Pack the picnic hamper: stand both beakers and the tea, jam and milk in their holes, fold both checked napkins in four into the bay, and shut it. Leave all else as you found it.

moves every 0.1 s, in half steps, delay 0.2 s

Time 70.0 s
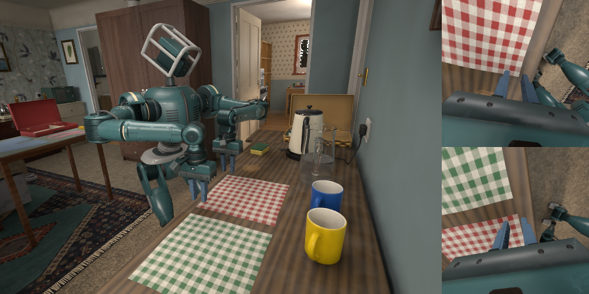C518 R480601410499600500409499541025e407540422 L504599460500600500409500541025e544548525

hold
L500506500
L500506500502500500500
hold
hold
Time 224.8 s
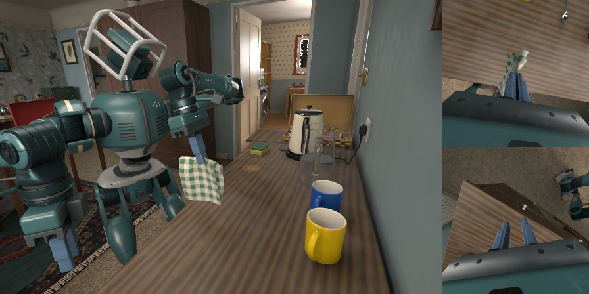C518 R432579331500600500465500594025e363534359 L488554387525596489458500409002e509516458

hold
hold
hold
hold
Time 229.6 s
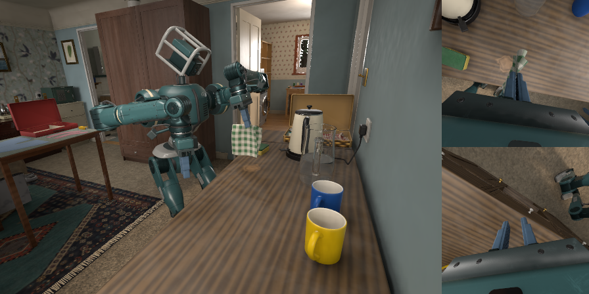C518 R470579416500600500465500594025e401534444 L526553472525596489459500409002e547516544

hold
hold
hold
hold
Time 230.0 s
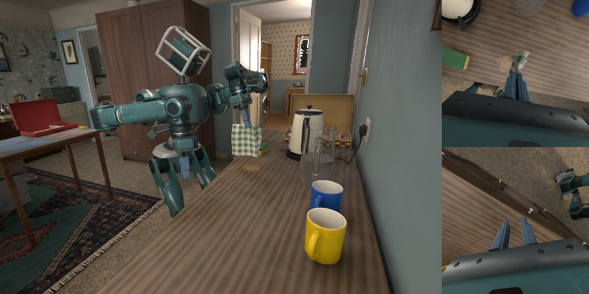C518 R470579416500600500465500594025e401534444 L526553472525596489459500409002e547516544

hold
hold
hold
hold
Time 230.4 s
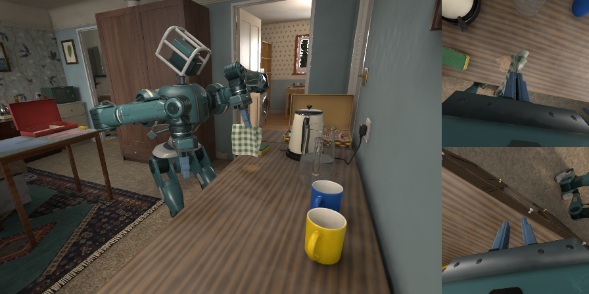C518 R470579416500600500465500594025e401534444 L526553472525596489459500409002e547516544

hold
hold
hold
hold
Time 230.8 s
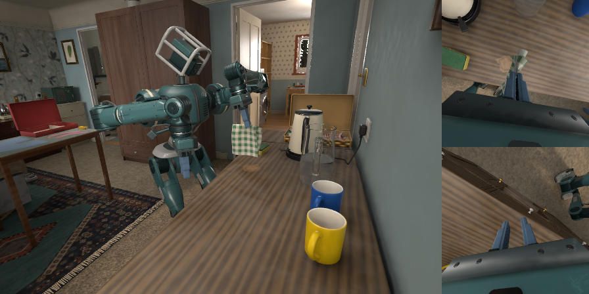C518 R470579416500600500465500594025e401534444 L526553472525596489459500409002e547516544

hold
hold
hold
hold
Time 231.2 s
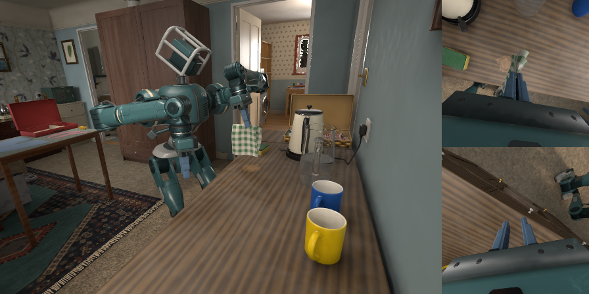C518 R470579416500600500465500594025e401534444 L526553472525596489459500409002e547516544

hold
hold
hold
L517502539
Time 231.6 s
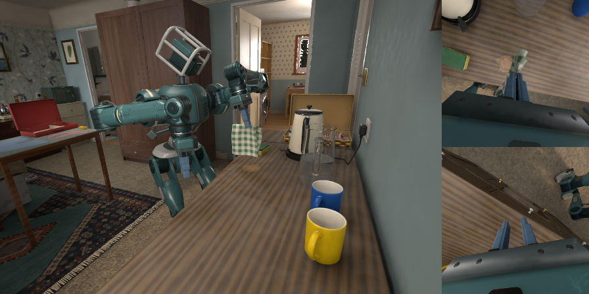C518 R470579416500600500465500594025e401534444 L526553472525596489459500409002e547516544

L534506580500500498500e555484572
L543508601e565482594
L541506601500498500500e557492592
L541506599500498500500
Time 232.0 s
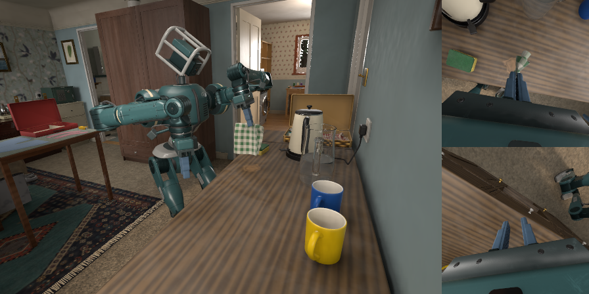C518 R470579416500600500465500594025e401534444 L532554485526596488459500409002e556514556

L543506599
L543504601
L543502601502498498500
L543502599
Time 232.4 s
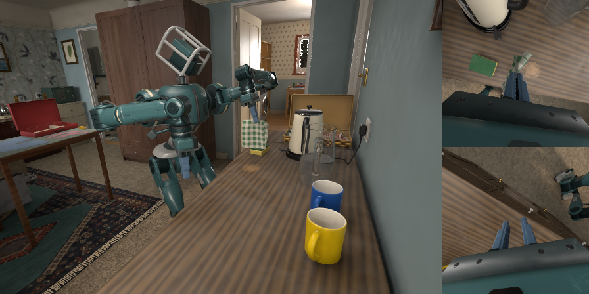C518 R470579416500600500465500594025e401534444 L541556506526596488459499409002e566516575

L545500599
L545498599e510516614
L545498599
L545498597
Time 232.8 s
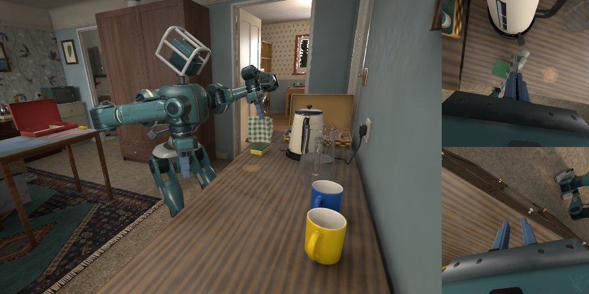C518 R470579416500600500465500594025e401534444 L550556526527595488460500408002e570520598

L547498597
L551496593
L554492586
L561488576
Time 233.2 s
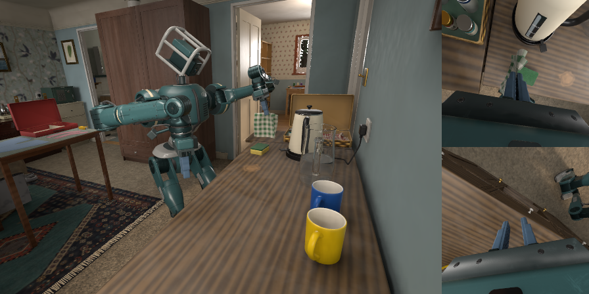C518 R470579416500600500465500594025e401534444 L560555546527595488460500408002e568527621

L571486567
L580484559
L584480550500500498500
L587480540
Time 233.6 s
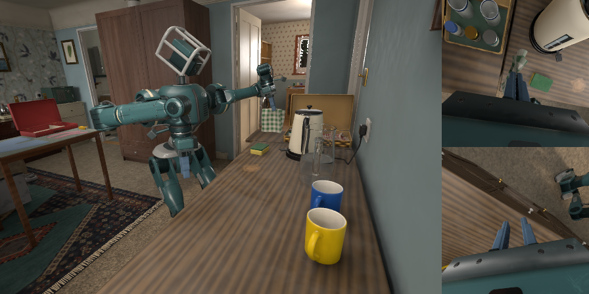C518 R470579416500600500465500594025e401534444 L574552561527596488460500408002e562533635

L588482530
L587486516500500498500
L586490502498500498500
L585496484
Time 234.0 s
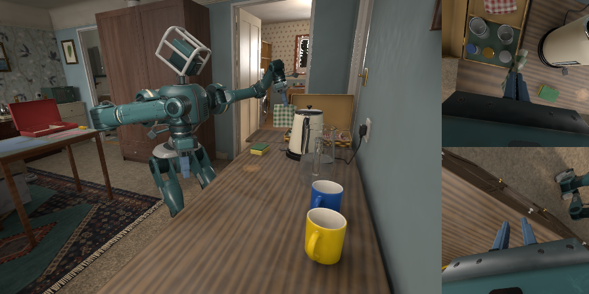C518 R470579416500600500465500594025e401534444 L593549567527595488460499408002e561534637

L584500470496500498500e518482465
L586502462496500500500
L585500458496498500500
L583506454496498500500
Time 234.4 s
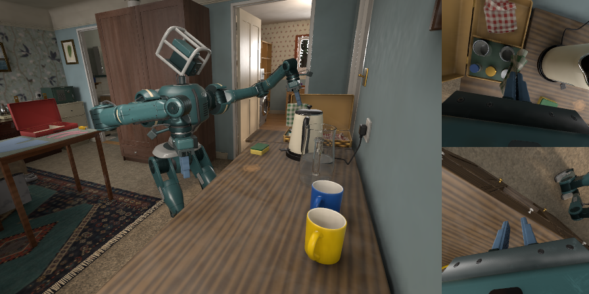C518 R470579416500600500465500594025e401534444 L610548563527595485460497409002e565531630

L579508452496500498500
L573514451496500498500
L566520447496500498500
L560528444494500498500
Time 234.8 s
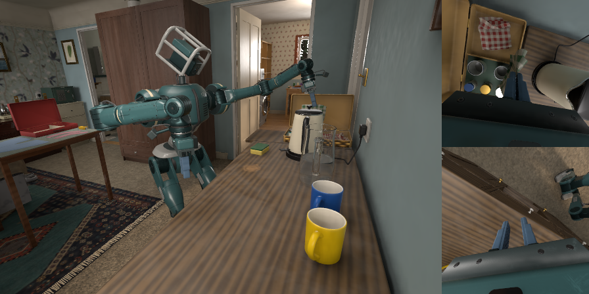C518 R470579416500600500465500594025e401534444 L627550554526595483460494408002e569528617

L556532442494500498500
L554536442494500498500
L550534442494500498500
L531522462
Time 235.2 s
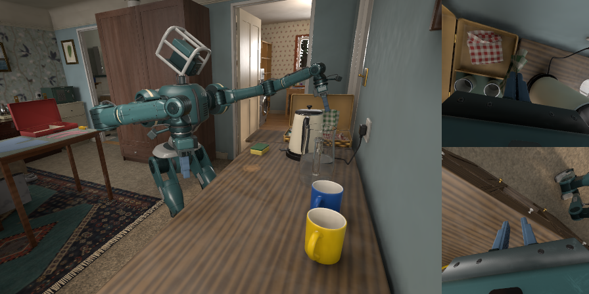C518 R470579416500600500465500594025e401534444 L639556543525595480460491409002e572529602

hold
L502498496
hold
L500500496
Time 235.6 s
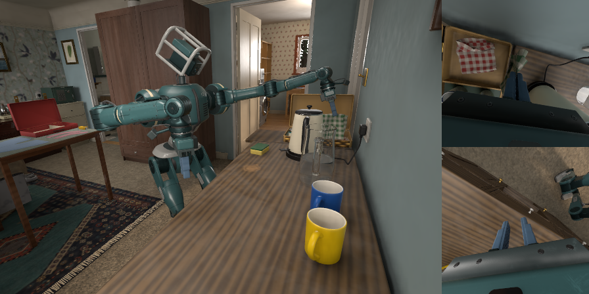C518 R470579416500600500465500594025e401534444 L643559539526594478460490409002e572529595

hold
hold
hold
hold
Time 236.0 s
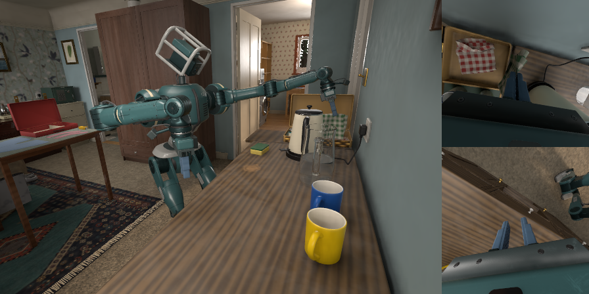C518 R470579416500600500465500594025e401534444 L643559538526594478460490409002e572529595

hold
hold
hold
hold
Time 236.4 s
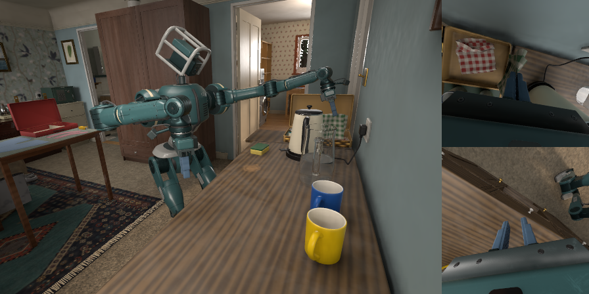C518 R470579416500600500465500594025e401534444 L643559538526594478460490409002e572529595

hold
hold
hold
hold
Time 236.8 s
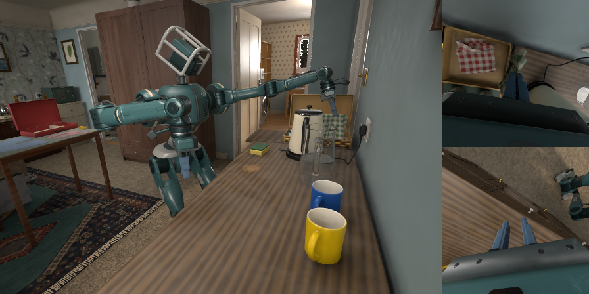C518 R470579416500600500465500594025e401534444 L643559538526594478460490409002e572529595

hold
hold
hold
hold
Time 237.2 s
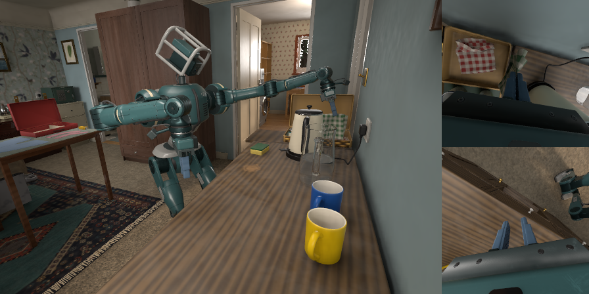C518 R470579416500600500465500594025e401534444 L643559538526594478460490409002e572529595

L495512480496500502500
L490526467494498504500
L494542478
L505548508500500500500
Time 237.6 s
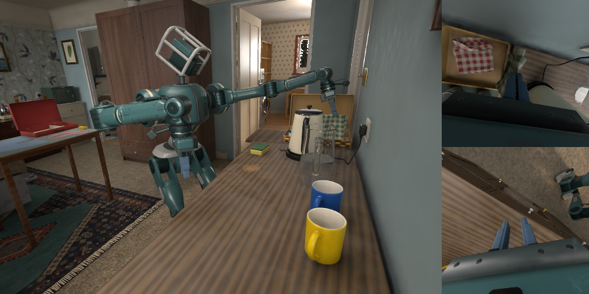C518 R470579416500600500465500594025e401534444 L642562535525594476461487409002e572530594

L517544539504500498500
L524534554506500498500
L529526566508500497500
L529522570508500495500e500502530
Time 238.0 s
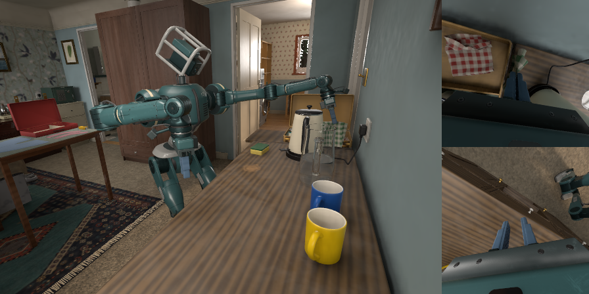C518 R470579416500600500465500594025e401534444 L645570540526594478461489409002e573534598

L529522570508500495500e500498528
L527524566508500497500e498504522
L526528562508500497500
L526532560508500495500
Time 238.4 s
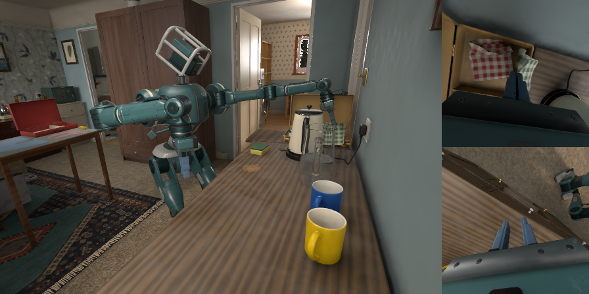C518 R470579416500600500465500594025e401534444 L651575554528595483461495408002e572535603

L524534556508500495500
L522536555508500497500
L519536547508500497500
L517536537506500498500
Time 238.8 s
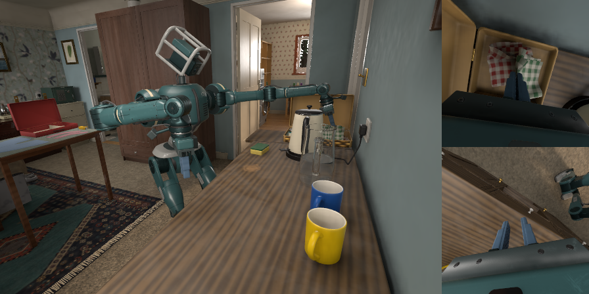C518 R470579416500600500465500594025e401534444 L656582566530595488461501408002e572538606

L514538531504500498500
L512538527504500498500
L510536525
L510534523504500498500
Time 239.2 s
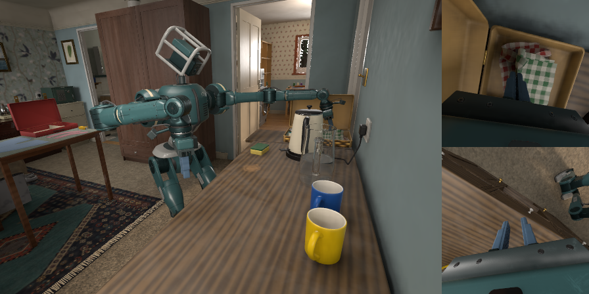C518 R470579416500600500465500594025e401534444 L659590573532594492460505408002e572541607

L507522516
hold
hold
hold
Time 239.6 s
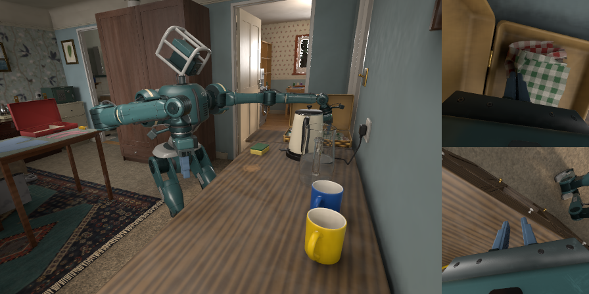C518 R470579416500600500465500594025e401534444 L660595577533594493461507408002e572543607

L502500504500500500520
L505498510500500502522
L505498512
L505494512
L505480514
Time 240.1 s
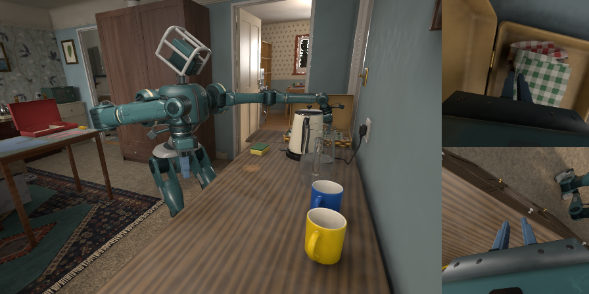C518 R470579416500600500465500594025e401534444 L661595578532595493461507408017e572542606

L505462514
L498446498
L488438479
L475440460498500504500
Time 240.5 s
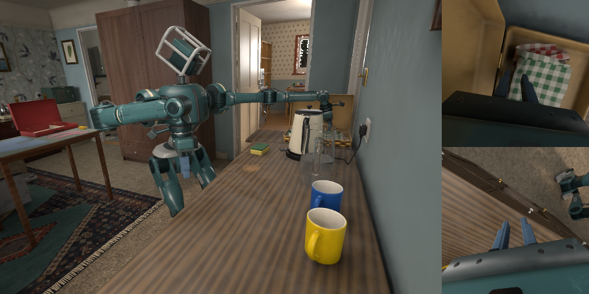C518 R470579416500600500465500594025e401534444 L662589580532595493460506408024e572540606

L464446448497500510500
L460450441495500512500e501472484
L460452443495500512500
L474470466
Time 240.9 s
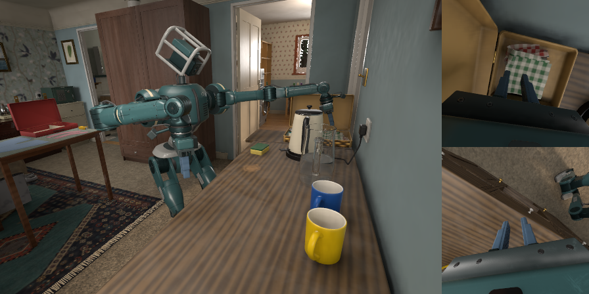C518 R470579416500600500465500594025e401534444 L656577572528596491460503408024e572535605

L489490487498500504500
hold
hold
L500500500
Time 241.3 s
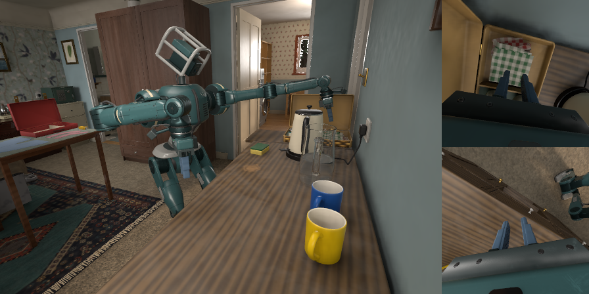C518 R470579416500600500465500594025e401534444 L652572566523597490460500408024e572533603

hold
L490496507500500498540
L469488520497500492540
L452480531495500488540
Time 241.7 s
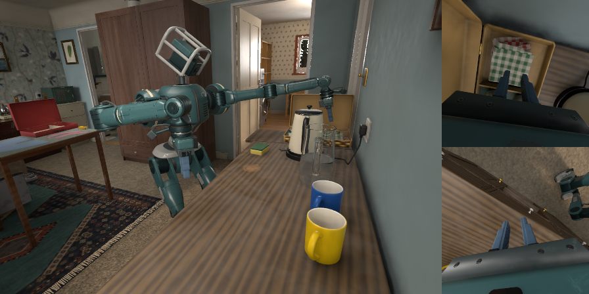C518 R470579416500600500465500594025e401534444 L651572566523597490460500408029e572533605

L439476540493500488534
L429472543493500486500
L421470550493500484500
L417468552493500484500
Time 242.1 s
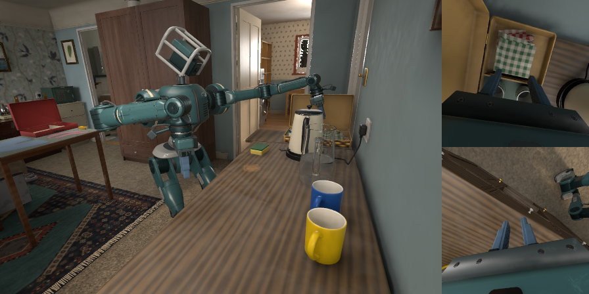C518 R470579416500600500465500594025e401534444 L639567574532594486460500408065e566536628

L417468552493500484500
L417468550493500484500
L417468550493500484500
L419468552493502484500
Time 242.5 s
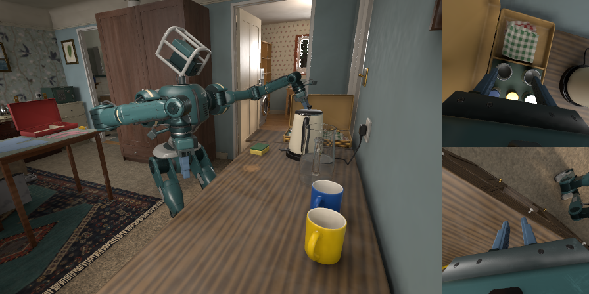C518 R470579416500600500465500594025e401534444 L622561584544588482460500408072e553540648

L419468552493502484500e424530559
L419466552493500484500e425540551
L423468551493500486500
L432468555493500486500
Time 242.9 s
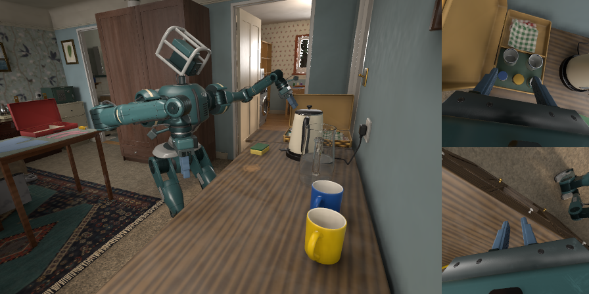C518 R470579416500600500465500594025e401534444 L605554595554581477460500408072e537546662

L450466562493500486500
L475470570493498490500e441534520
L501470576494496494500e465528508
L524472583492496497500e478516504
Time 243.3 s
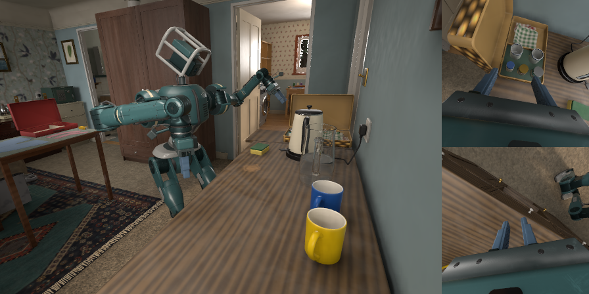C518 R470579416500600500465500594025e401534444 L595547608562574473461500408072e523553668

L538472588494494498500e490508503
L544472589494494498500e502500500
L537478570496496498500e504498500
L518488535498498498500e502500500
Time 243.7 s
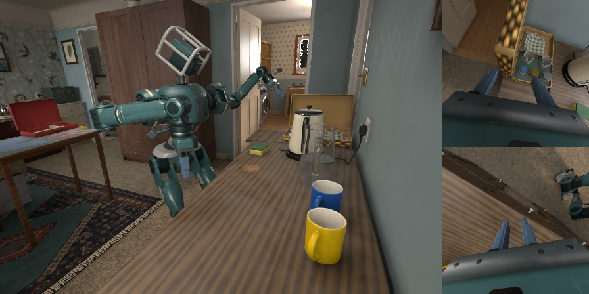C518 R470579416500600500465500594025e401534444 L601541626564572472464495407072e520555668

L505496508500498498500
hold
hold
hold
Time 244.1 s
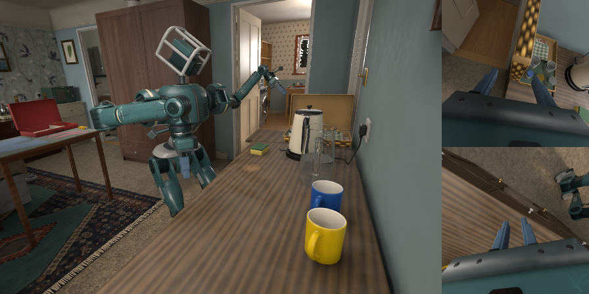C518 R470579416500600500465500594025e401534444 L604540630565571472465495407072e521555668

L527530482
L550556468500500500490
L552560470
L537544477502500500489
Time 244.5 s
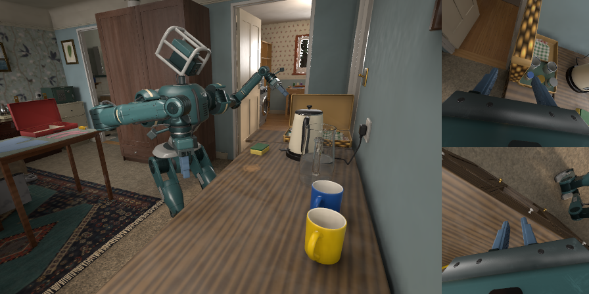C518 R470579416500600500465500594025e401534444 L609545627565571472465495407066e521555668

L514520477504504498500
L498504468510510495500
L485498455516516495500e514496495
L482498443518520495506e516496495
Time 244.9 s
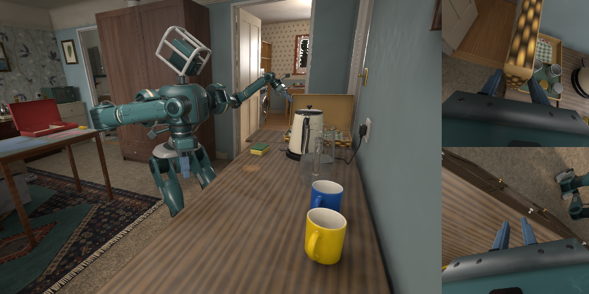C518 R470579416500600500465500594025e401534444 L613551622565571472462498408056e523554668

L481504435520522493500e516492495
L481510435522524492513e516490495
L482516437522526492500
L482518439522526492516
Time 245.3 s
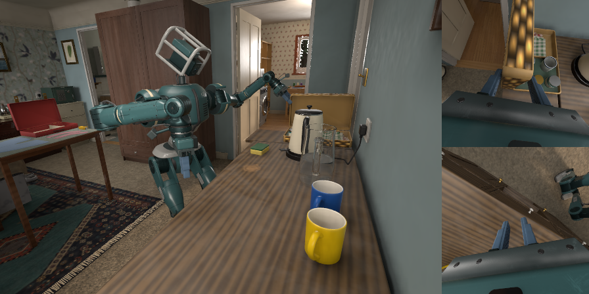C518 R470579416500600500465500594025e401534444 L609552609565571473449514415060e526553667

L484522443522524492500
L486526447522524492507
L491530451522526492500
L491530453522526492506
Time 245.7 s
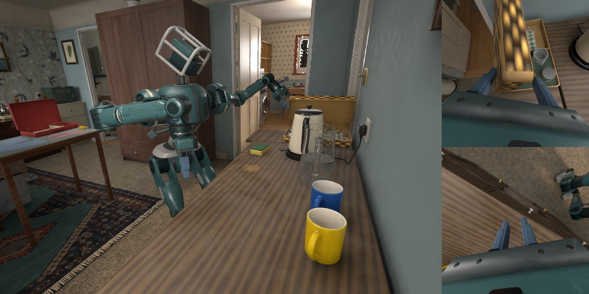C518 R470579416500600500465500594025e401534444 L605556597564572473436530429083e529550666

L491532455524526492500
L493534458524526492505
L493534460522526492500
L495534462522526492504
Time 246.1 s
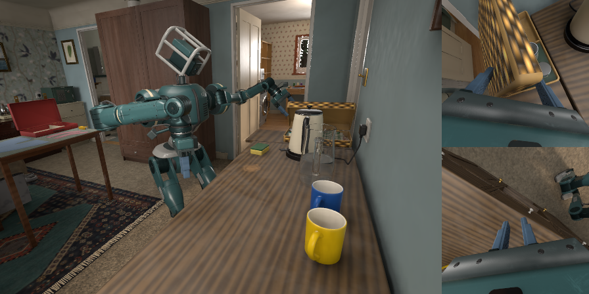C518 R470579416500600500465500594025e401534444 L604563588563573473427544448094e533547664

L495534464523528490500e521496486
L498534468523528490504
L496534470523526490500
L494534472524526492500
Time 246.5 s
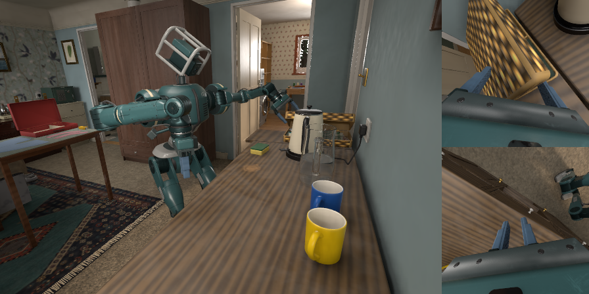C518 R470579416500600500465500594025e401534444 L603570580562573473422556472103e537545662

L492534472524528492500
L490532475523530490495
L485532479523528490500
L483530483522526492500
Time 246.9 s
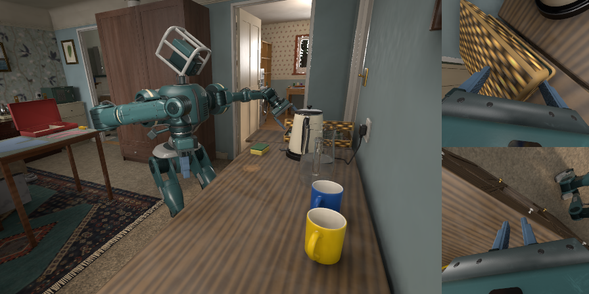C518 R470579416500600500465500594025e401534444 L601577574562574473423564498102e541543659

L487522491514516495500
L490514499
L492508503
L490506505
